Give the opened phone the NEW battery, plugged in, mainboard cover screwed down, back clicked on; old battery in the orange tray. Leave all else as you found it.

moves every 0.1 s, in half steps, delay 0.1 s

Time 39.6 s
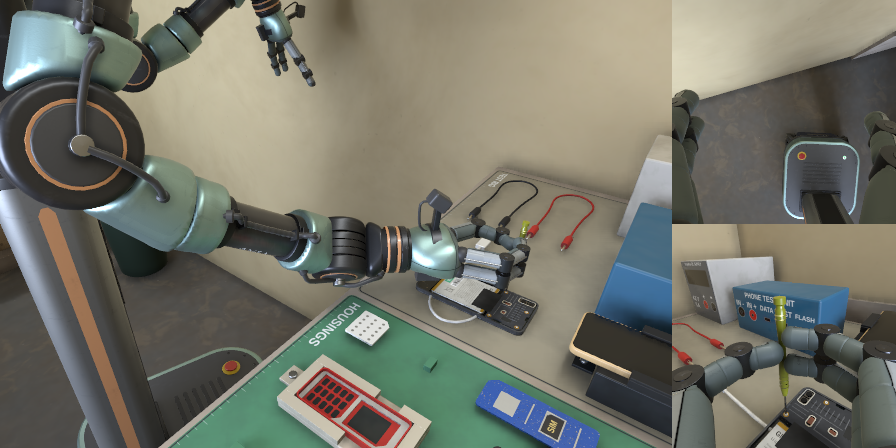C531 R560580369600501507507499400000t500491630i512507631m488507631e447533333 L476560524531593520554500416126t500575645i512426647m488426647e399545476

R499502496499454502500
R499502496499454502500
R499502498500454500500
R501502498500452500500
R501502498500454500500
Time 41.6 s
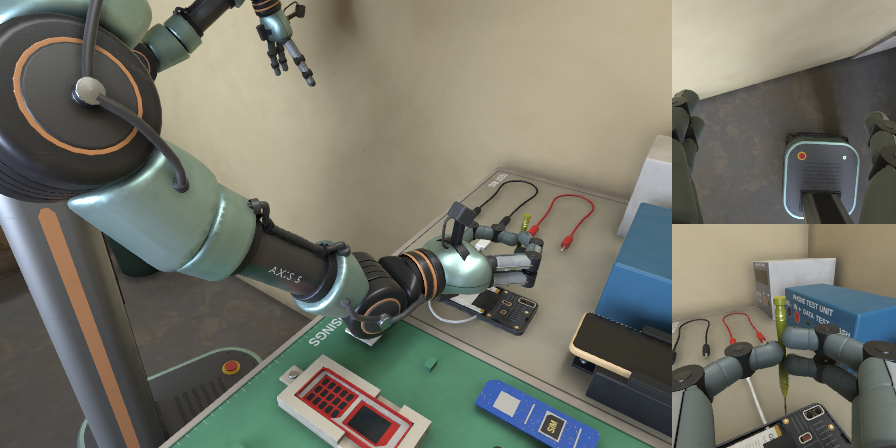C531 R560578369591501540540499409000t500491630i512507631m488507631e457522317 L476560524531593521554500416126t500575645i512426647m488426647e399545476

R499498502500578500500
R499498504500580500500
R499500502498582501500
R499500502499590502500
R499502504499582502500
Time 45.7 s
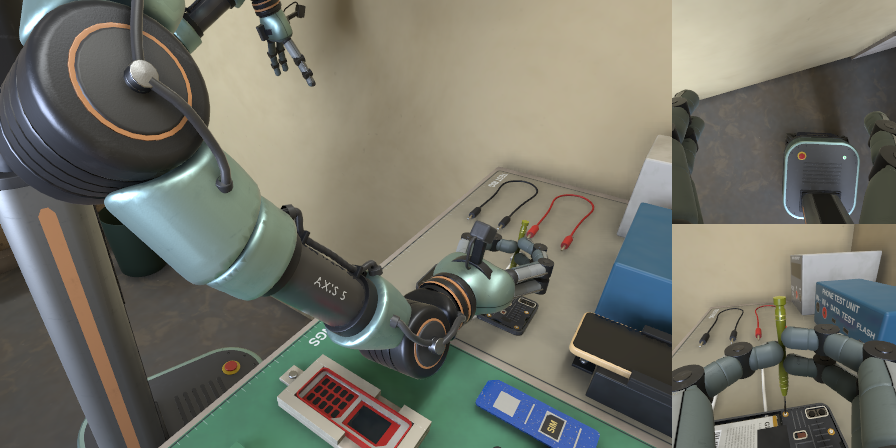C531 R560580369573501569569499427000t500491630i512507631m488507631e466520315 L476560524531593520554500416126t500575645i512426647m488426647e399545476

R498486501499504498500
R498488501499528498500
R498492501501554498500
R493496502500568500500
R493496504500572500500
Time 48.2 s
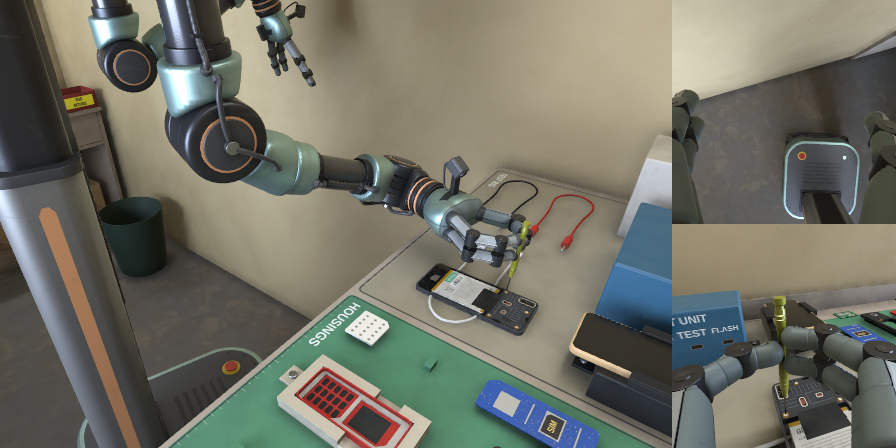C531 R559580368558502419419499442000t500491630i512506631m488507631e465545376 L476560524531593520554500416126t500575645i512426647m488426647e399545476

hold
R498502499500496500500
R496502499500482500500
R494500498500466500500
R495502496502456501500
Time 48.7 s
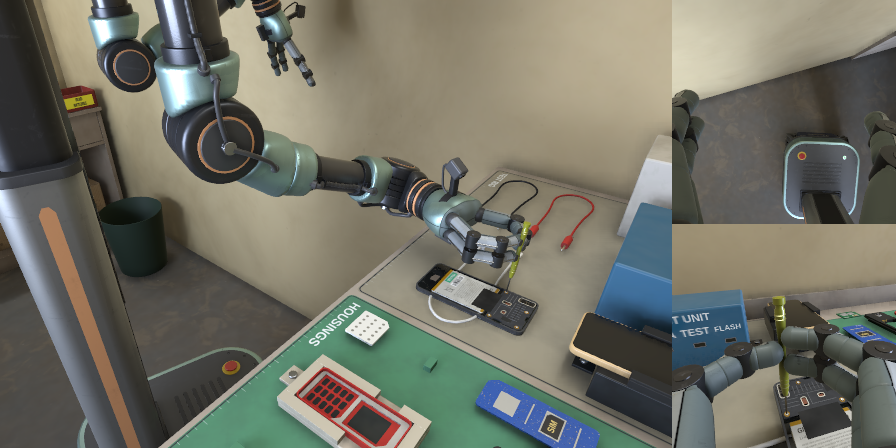C531 R559580368562501422422499438000t500491630i512506631m488507631e463545374 L476560524531593520554500416126t500575645i512426647m488426647e399545476

R497502497500454500500
R497502497500454500500
R497502497500454500500
R497502497500454500500
R497502495500454500500
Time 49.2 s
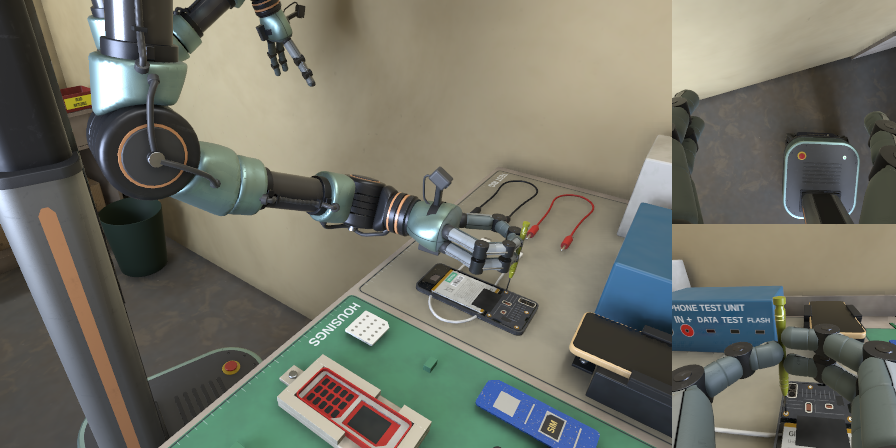C531 R560580368588502452452499412000t500491630i512506631m488507631e449542359 L476560524531593520554500416126t500575645i512426647m488426647e399545476

R497502495500454500500
R497502497499452502500
R499504498499452502500
R499504496500454500500
R497504495502454501500
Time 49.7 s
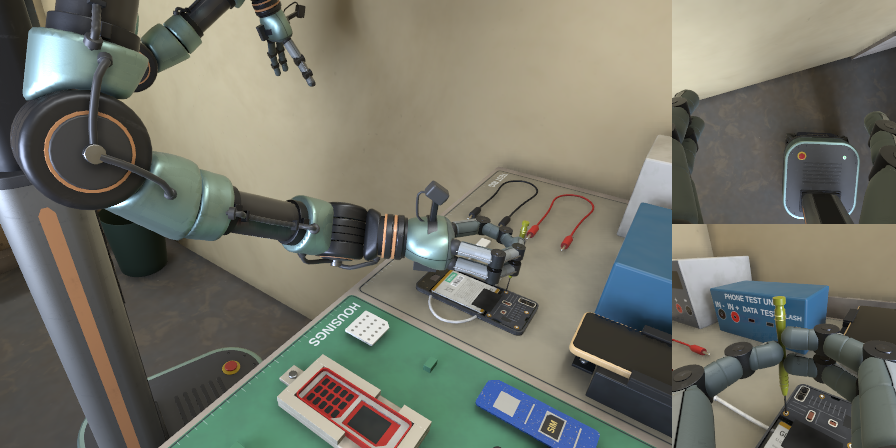C531 R560580368600502491491499400000t500491630i512506631m488507631e446535339 L476560524531593520554500416126t500575645i512426647m488426647e399545476

R499504498499454502500
R499504498499452502500
R499504496500454500500
R499502496500454500500
R499502498500454500500
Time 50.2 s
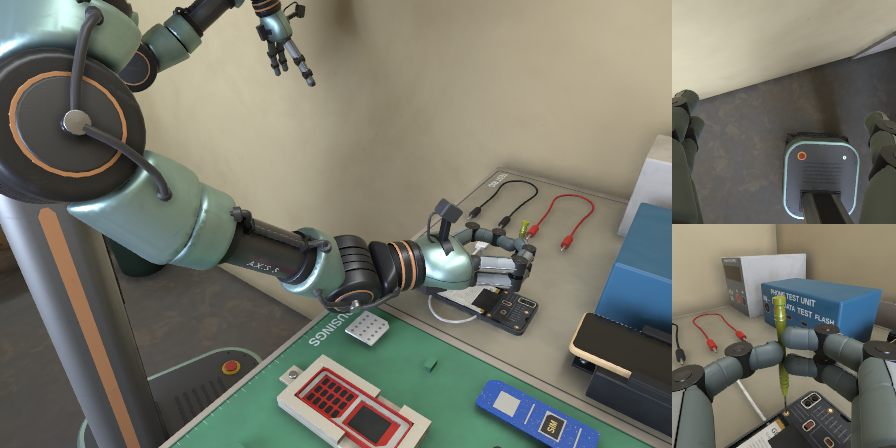C531 R560580369595501530530499405000t500491630i512506631m488507631e453526323 L476560524531593520554500416126t500575645i512426647m488426647e399545476

R499502498499454502500
R501502498499454502500m500481484
R501502496500454500500
R499502498500452500500
R501502498499452502500
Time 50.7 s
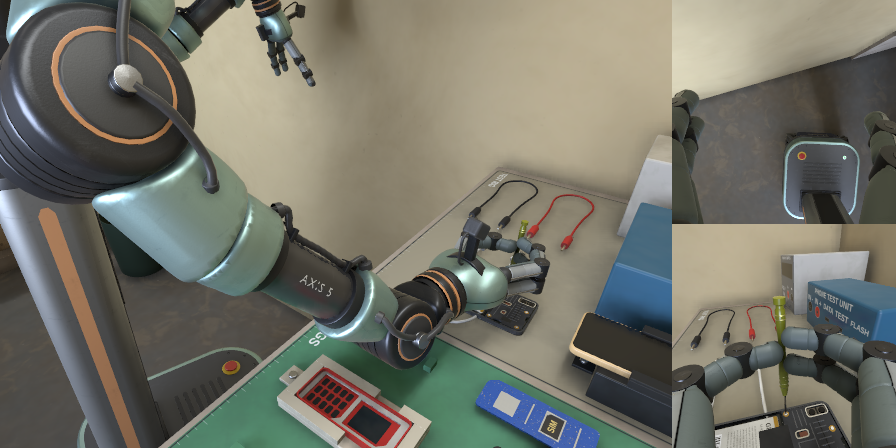C531 R560580369576501565565499424000t500491630i512506631m488507631e464521316 L476560524531593520554500416126t500575645i512426647m488426647e399545476

R501502498499456502500
R500498500499472502500
R500494500
R498490501
R498486501499504498500
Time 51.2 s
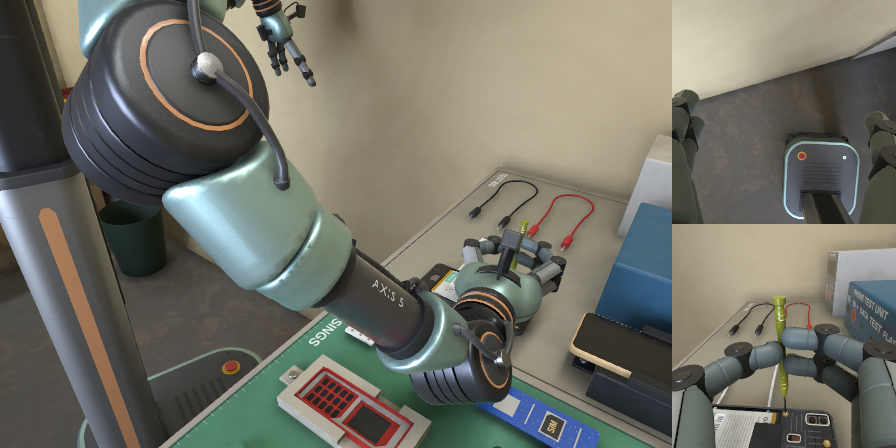C531 R560580369554502584584500446000t500491630i512506631m488507631e474521317 L476560524531593520554500416126t500575645i512426647m488426647e399545476

R496488501499528498500
R496492501501556498500
R493496502502570501500
R493496502500572500500
R493498502500572500500
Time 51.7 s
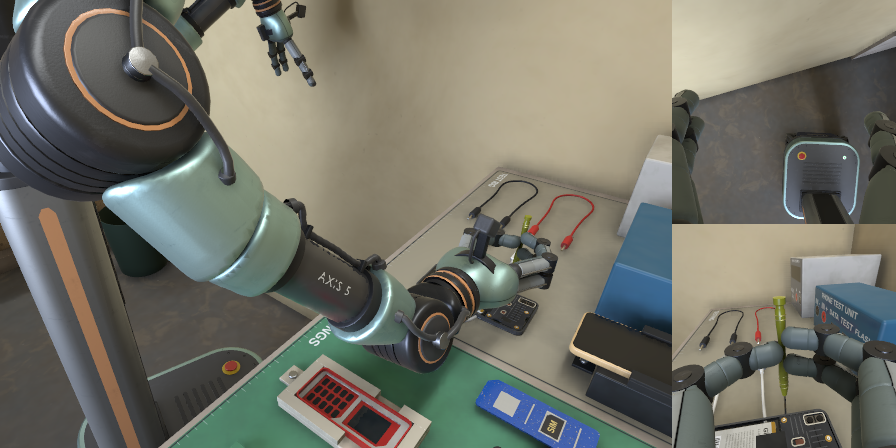C531 R560578369578501563563499422000t500491630i512506631m488507631e464519314 L476560524531593521554500416126t500575645i512426647m488426647e399545476

R495500503500572500500
R497498503500574500500
R499498502500578500500
R499498502498582499500
R499500502498586501500
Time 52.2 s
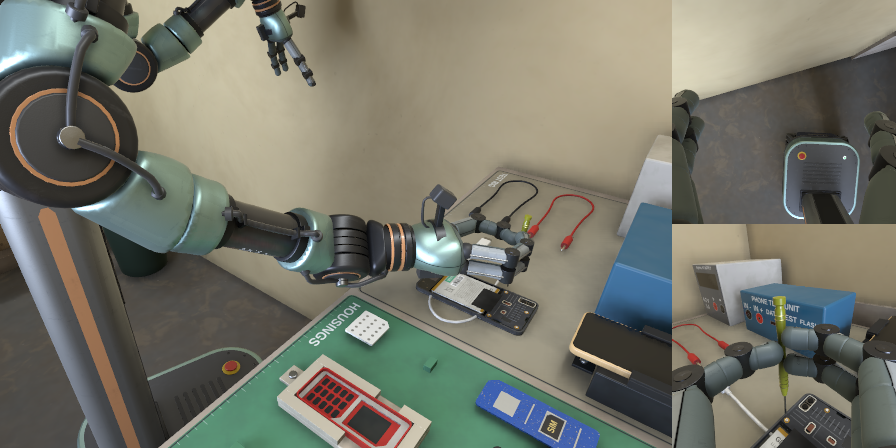C531 R560578368600501502502500400000t500491630i512506631m488507631e446532332 L476560524531593521554500416126t500575645i512426647m488426647e399545476

R499502504499592502500
R499502504499578502500
R499502504499554502500
R498502499500530500500
hold
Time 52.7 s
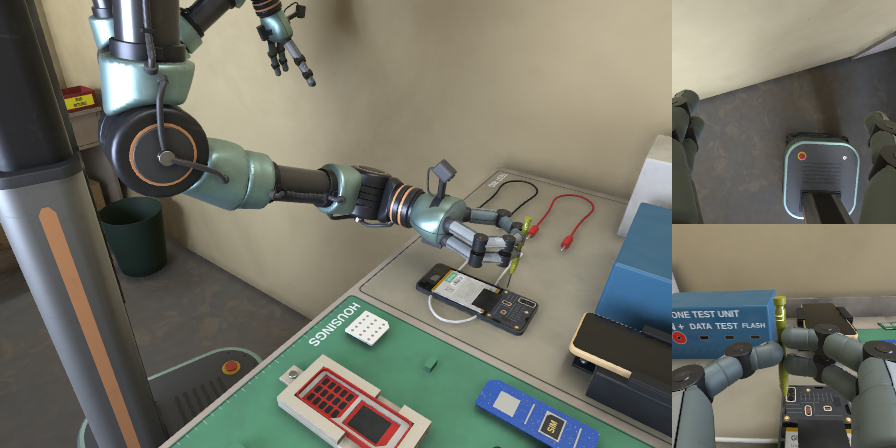C531 R560579368579502439439499421000t500491630i512506631m488507631e452544364 L476560524531593520554500416126t500575645i512426647m488426647e399545476

hold
hold
R501500498
R501502498
R500504500
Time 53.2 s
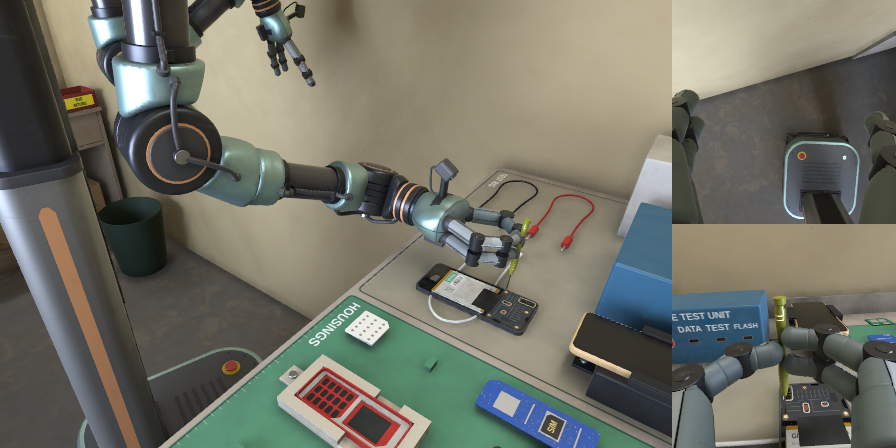C531 R559579368576502435435499424000t500491630i512506631m488507631e454544367 L476560524531593520554500416126t500575645i512426647m488426647e399545476

R498504499
R498504499
R498504499
hold
Rt500516490
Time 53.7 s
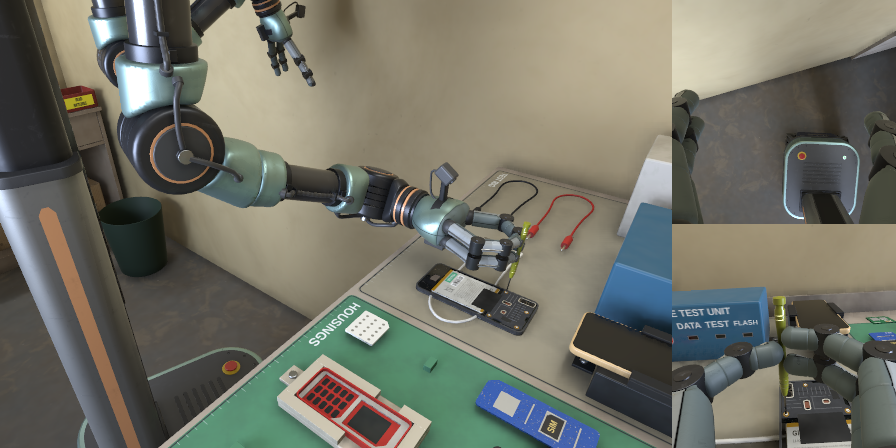C531 R560580368576502435435499424000t500491630i512506631m488507631e455544367 L476560524531593520554500416126t500575645i512426647m488426647e399545476

hold
hold
R496502499501482502500
R494502498499464502500
R495502496500456500500
R497502495502454501500
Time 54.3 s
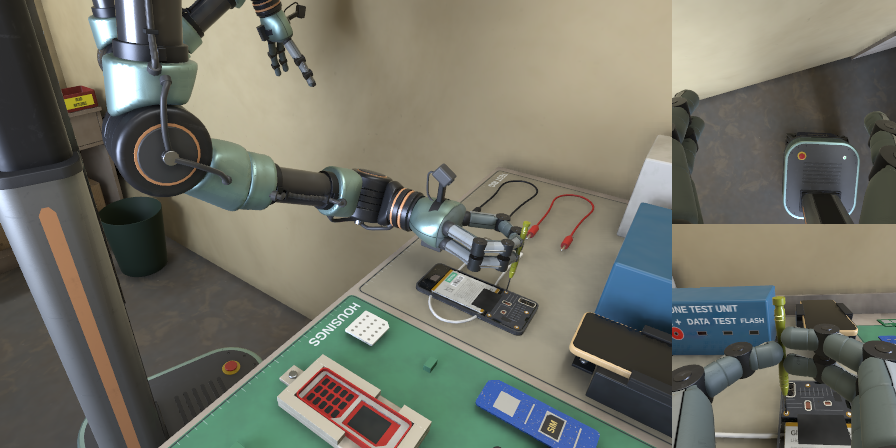C531 R560580368583502445445498417000t500490630i512506631m488507631e451543362 L476560524531593520554500416126t500575645i512426647m488426647e399545476

R497502495502452501500
R497502497500452500500
R497502497500452500500
R497502497500452500500
R497502497500454500500
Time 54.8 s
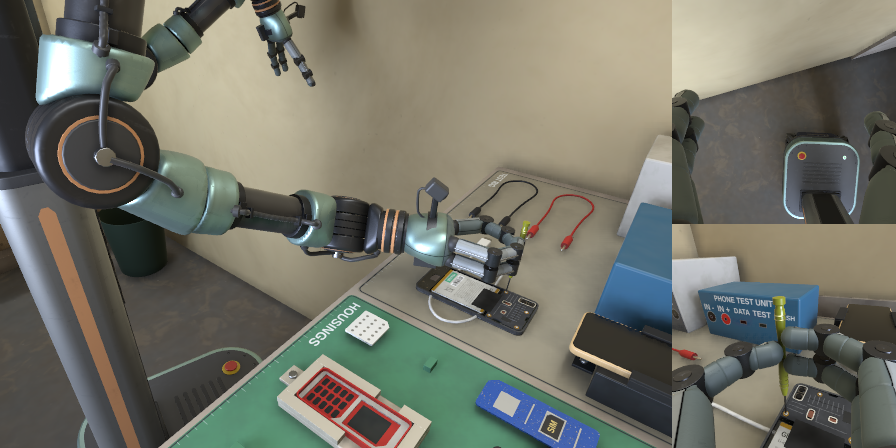C531 R560580368598502482482499402000t500490630i512506631m488507631e445537343 L476560524531593520554500416126t500575645i512426647m488426647e399545476

R499504496499454502500
R499504496499454502500
R499502498499452502500
R499502498500454500500
R499502496500454500500
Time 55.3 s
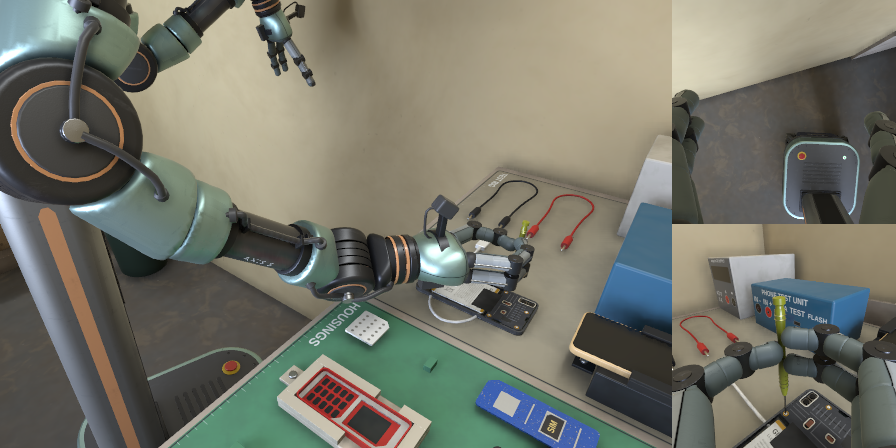C531 R560580369597502523523499403000t500490630i512506631m488507631e451528325 L476560524531593520554500416126t500575645i512426647m488426647e399545476

R499502496500454500500
R499502498499454502500
R501502498499452502500
R501502498499456502500
R501498498499472502500
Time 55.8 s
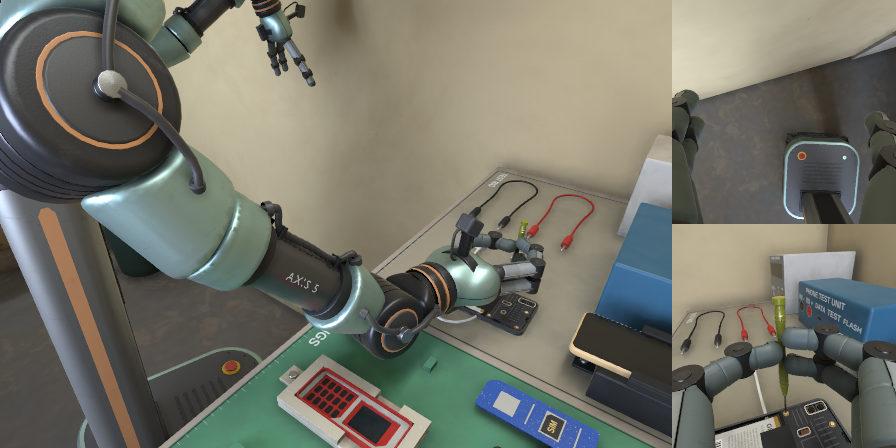C531 R560580369580502559559499420000t500490630i512506631m488507631e462521316 L476560524531593520554500416126t500575645i512426647m488426647e399545476

R498494499
R498490499
R498486501501504498500
R498488501501528498500
R496492501501554498500
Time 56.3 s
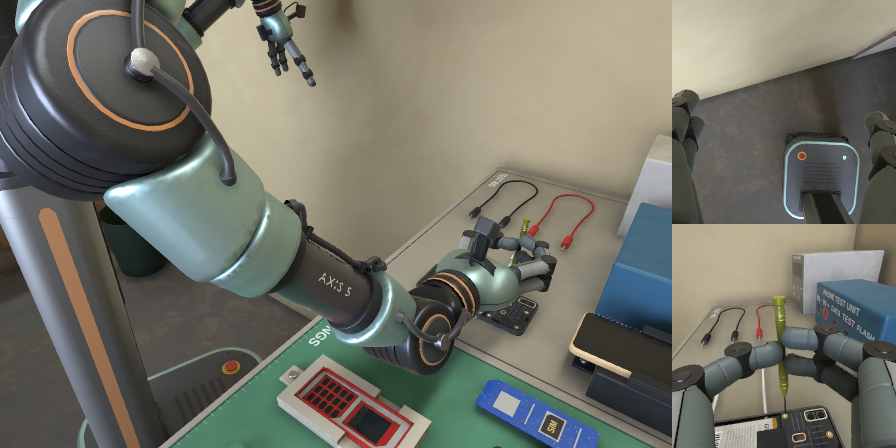C531 R560579369573502568568499427000t500490630i512506631m488507631e466519314 L476560524531593520554500416126t500575645i512426647m488426647e399545476

R493496502500568500500
R493498504499570502500
R495498505499572502500
R499498504498572499500
R499498502498584499500
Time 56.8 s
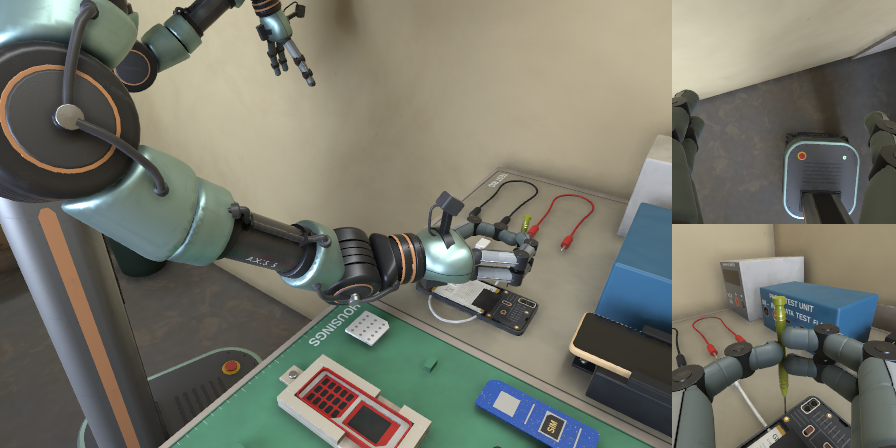C531 R560578369598502519519500402000t500490630i512506631m488507631e450527325 L476560524531593521554500416126t500575645i512426647m488426647e399545476

R499500502498602499500
R499502504499606502500
R500502506499602502500
R501502504499584502500
R499502502500562500500
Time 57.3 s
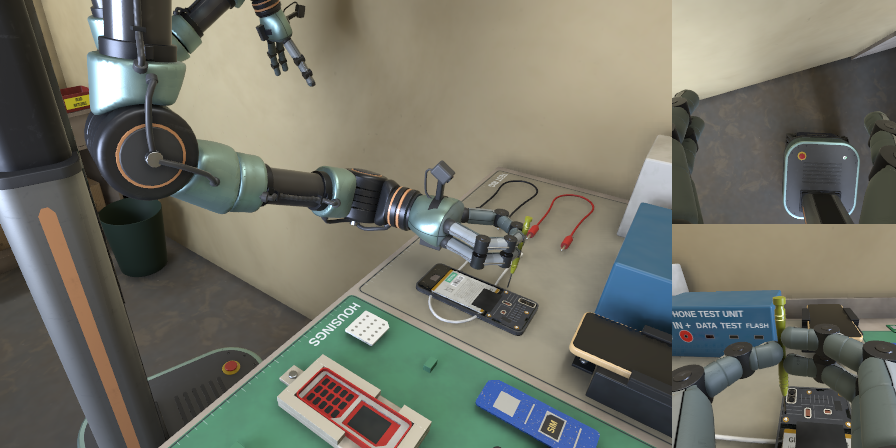C531 R560578368580502440440499420000t500490630i512506631m488507631e452544364 L476560524531593520554500416126t500575645i512426647m488426647e399545476

R499500498500536500500
hold
hold
hold
R501498498500500500500
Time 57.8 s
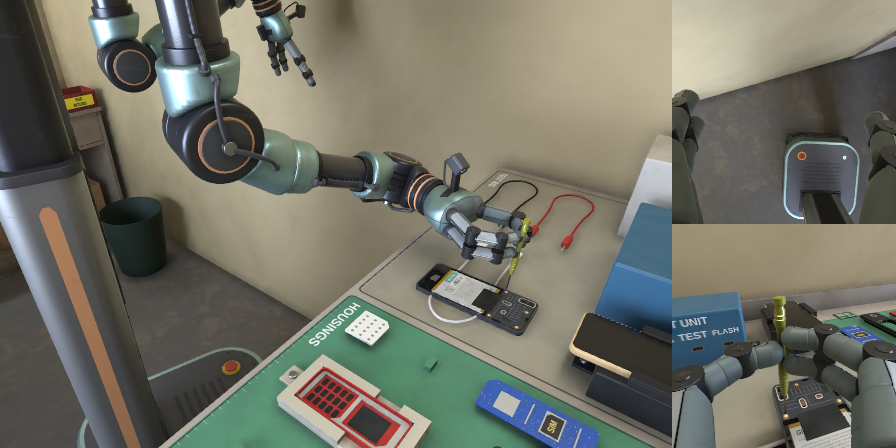C531 R559579368558503419419499442000t500490630i512506631m488507631e464545375 L476560524531593520554500416126t500575645i512426647m488426647e399545476

hold
hold
R498500499
R496502499
R496504499
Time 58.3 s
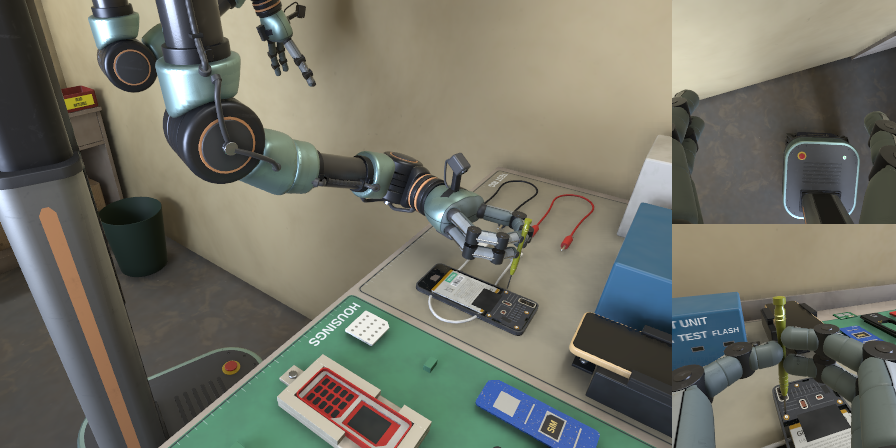C531 R559579367558503419419499442000t500490630i512506631m488507631e464545375 L476560524531593520554500416126t500575645i512426647m488426647e399545476

R499504498
R501504498
R500504500
R498502499
hold
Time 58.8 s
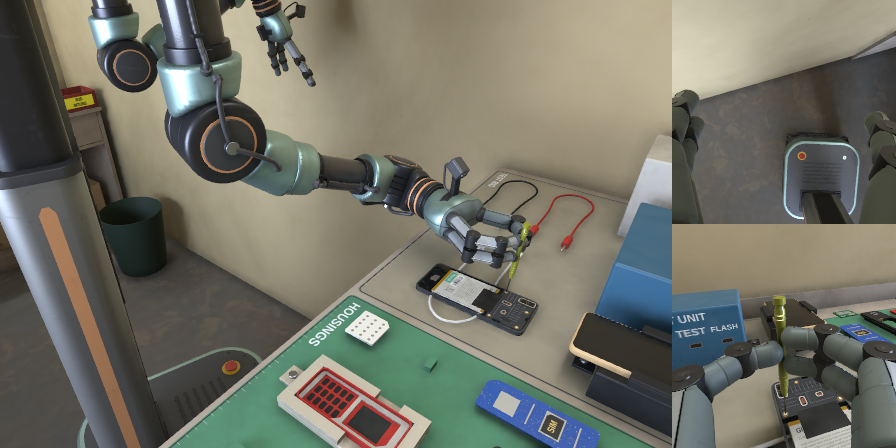C531 R559580367558502419419499442000t500490630i512506631m488507631e465545376 L476560524531593520554500416126t500575645i512426647m488426647e399545476

hold
R498502499500496500500
R496500499500482500500
R496500499500466500500
R495502496500456500500
